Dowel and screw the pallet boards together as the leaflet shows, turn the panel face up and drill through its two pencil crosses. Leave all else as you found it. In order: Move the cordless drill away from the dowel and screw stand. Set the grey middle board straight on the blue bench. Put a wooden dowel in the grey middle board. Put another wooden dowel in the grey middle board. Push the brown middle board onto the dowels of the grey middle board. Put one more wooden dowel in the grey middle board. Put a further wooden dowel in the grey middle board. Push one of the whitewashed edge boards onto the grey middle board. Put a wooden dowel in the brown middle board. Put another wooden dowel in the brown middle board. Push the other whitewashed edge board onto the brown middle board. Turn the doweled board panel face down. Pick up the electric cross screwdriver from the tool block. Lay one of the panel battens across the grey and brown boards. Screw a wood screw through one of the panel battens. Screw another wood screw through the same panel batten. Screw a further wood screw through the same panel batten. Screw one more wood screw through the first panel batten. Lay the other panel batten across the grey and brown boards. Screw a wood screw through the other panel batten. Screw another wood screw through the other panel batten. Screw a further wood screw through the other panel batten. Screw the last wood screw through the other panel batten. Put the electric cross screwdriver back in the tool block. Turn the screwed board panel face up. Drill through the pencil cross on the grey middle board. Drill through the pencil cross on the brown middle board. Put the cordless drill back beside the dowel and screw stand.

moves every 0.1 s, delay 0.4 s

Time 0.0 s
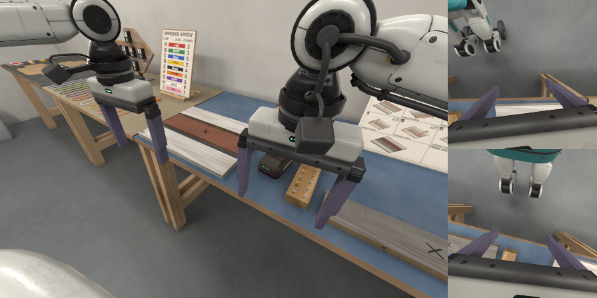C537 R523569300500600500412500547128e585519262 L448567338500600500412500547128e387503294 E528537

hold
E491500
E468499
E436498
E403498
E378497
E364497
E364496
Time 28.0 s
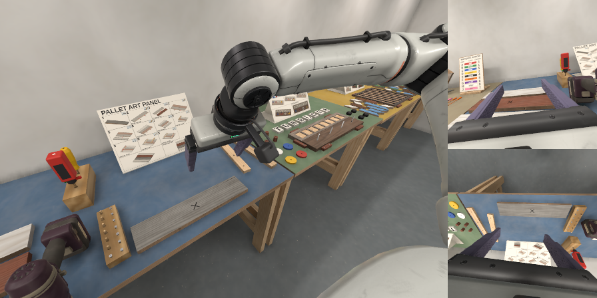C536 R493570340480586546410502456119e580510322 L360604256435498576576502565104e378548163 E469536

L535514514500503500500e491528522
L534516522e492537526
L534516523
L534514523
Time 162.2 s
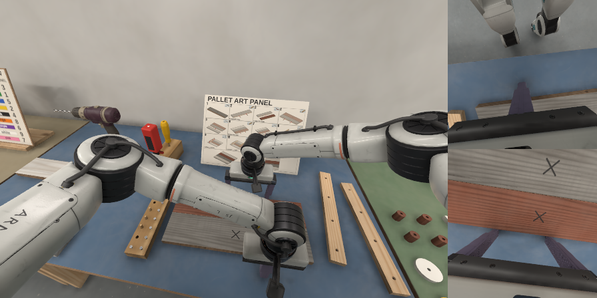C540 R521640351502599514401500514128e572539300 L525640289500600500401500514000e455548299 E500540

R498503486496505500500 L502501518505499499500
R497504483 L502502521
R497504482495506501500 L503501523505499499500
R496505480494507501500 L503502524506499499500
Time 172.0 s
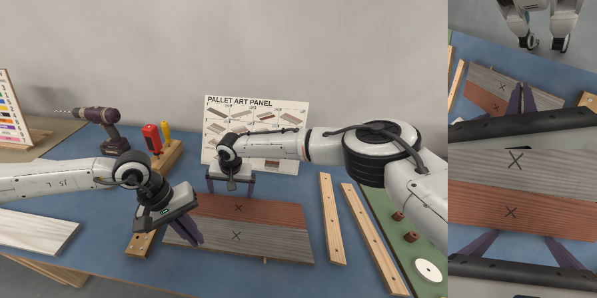C540 R505641353503599514401501514128e557543301 L482622302539591487411534468006e387547282 E500540

L511502492509511511500
L511502492510511511500
L511503492510511510500
L510504493508510509500
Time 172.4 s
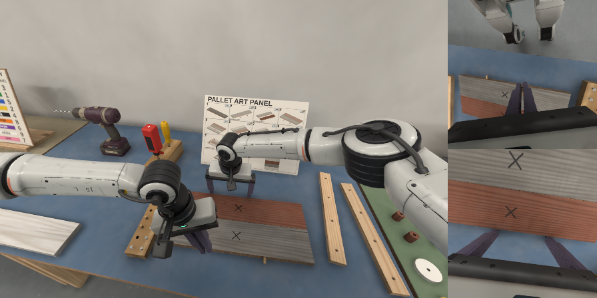C540 R505641353503599514401501514128e557543301 L488624297521598498402520492006e398545290 E500540

L507510496505506506500
L503514498502503503500
L501510499501501500500
hold
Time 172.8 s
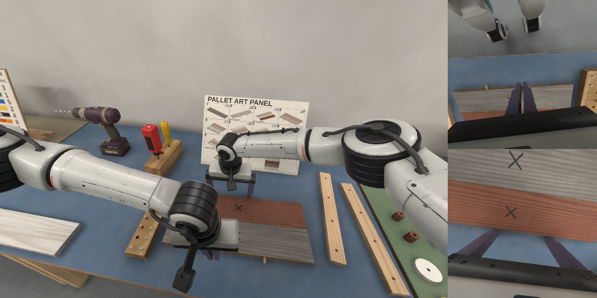C540 R505641353503599514401501514128e557543301 L492625294505599511401504510006e414542298 E500540

hold
hold
hold
hold
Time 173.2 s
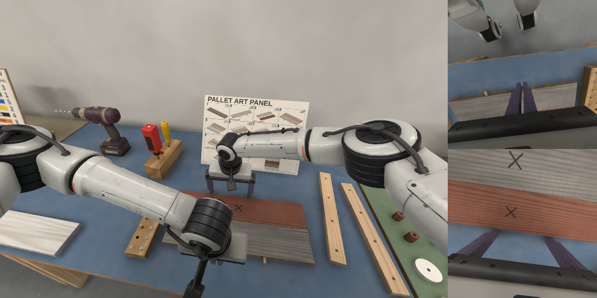C540 R505641352503599514401501514128e557543301 L494630293502599514401500515006e422544300 E500540

hold
L489508501
L479516503500499500500
L478518503
L482516502
L489513501
L494510501500499501500
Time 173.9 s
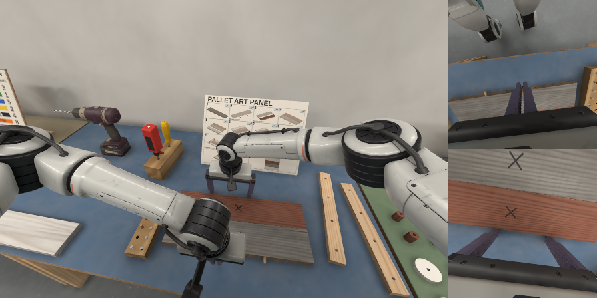C540 R505641353503599514401501514128e557543301 L492631293502599514401500514006e420544299 E500540

L497508501
L500506500500500500500
L501504500
hold
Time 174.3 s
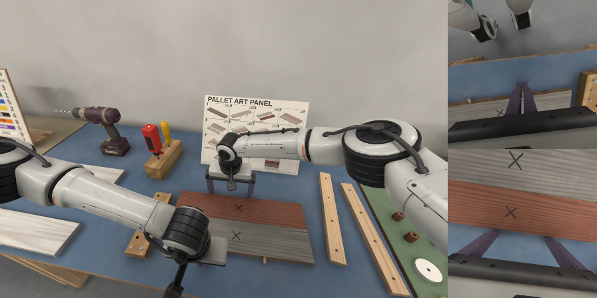C540 R505641353503599514401501514128e557543301 L485637294502599514401500514006e413547297 E500540

L500500502
L500500504
L501500505
R500500499 L501500505
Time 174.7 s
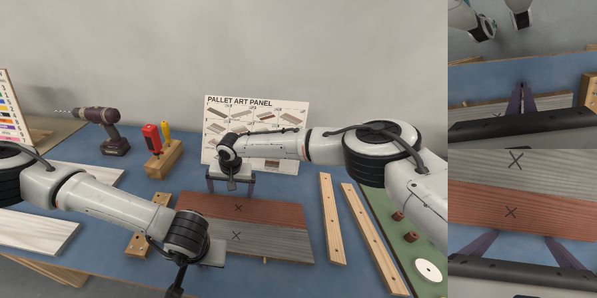C540 R505641353503599514401501514128e557543301 L484641295501599514401500513006e413549297 E500540

R500500498 L501499506
R500501497499500500500 L501500507
R499501495 L501500509502500499500
R498502493 L501500509503500499500
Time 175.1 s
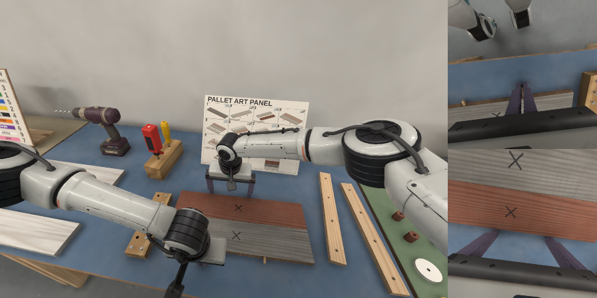C540 R505641353503599514401501514128e557543301 L484641296501599514401500513006e413549297 E500540

R498502492 L501499509
L501499509
hold
hold
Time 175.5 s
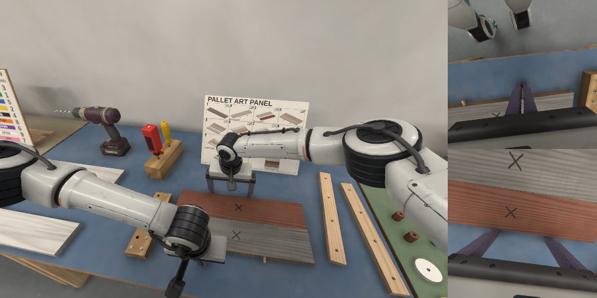C540 R505641353503599514401501514128e557543301 L484641296502599513401500513006e413549297 E500540

R498502494 L501500505
R498502496 L500500501
R499501497 L499500496501500500500e503497501
R499501499 L499500493e502497501
R500501500500500500500 L499500494e500500500
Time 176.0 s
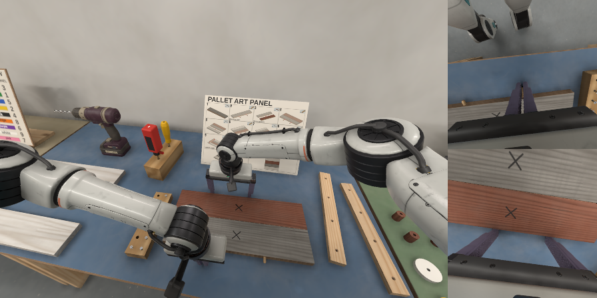C540 R505640353503599515401501514128e557542301 L484641296502599513401500513006e413548297 E500540

hold
hold
hold
hold
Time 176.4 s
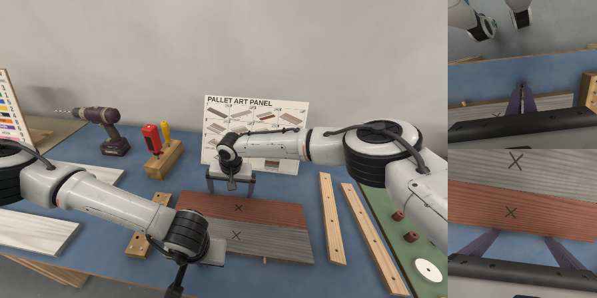C540 R505641352503599513401501514128e557543301 L484641295502599514401500513006e413548297 E500540

L500493500
L501485500
L501485502
L501489504
L501495507
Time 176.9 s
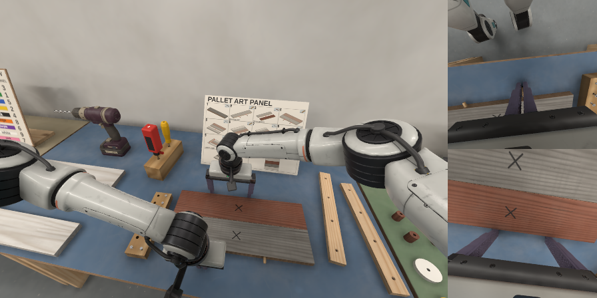C540 R505641353503599514401501514128e557543301 L483641294502599514401500513006e413548297 E500540

L501501508
L501504505
L500505501
L500505500
